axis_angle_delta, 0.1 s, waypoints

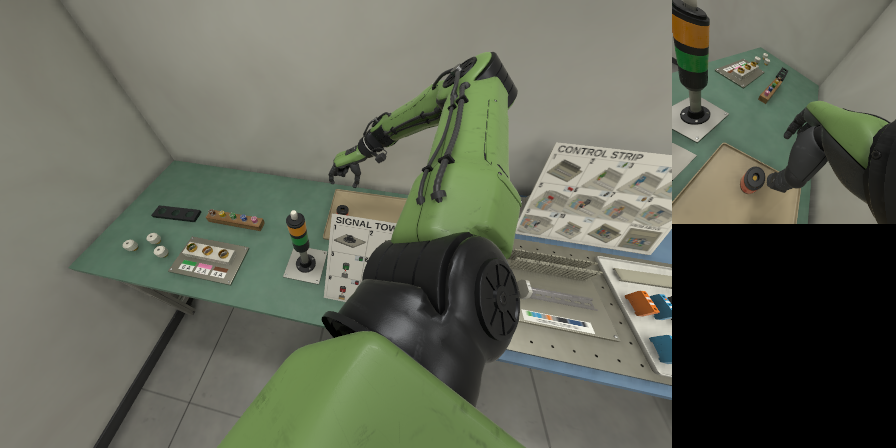R 427 -527 201, -1 9 -100, 89 45 3, 42, tips 15 8 124, 15 85 125, 6 44 74, -10 40 66. Base. Head -52 54. Camera 95 -58 748, 36 -46 -81, -79 -61 0

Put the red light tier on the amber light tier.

position: 0.0 0.0 -4.0; rotation: 0.87 0.01 0.50 0.6; gripper: 4.2; thumb: 0.0 0.0 0.0; index: 0.0 0.0 0.0; middle: 0.0 0.0 0.0; ring: 0.0 0.1 -0.1
base: 0.0 0.0 -0.1
head: 0.1 0.0
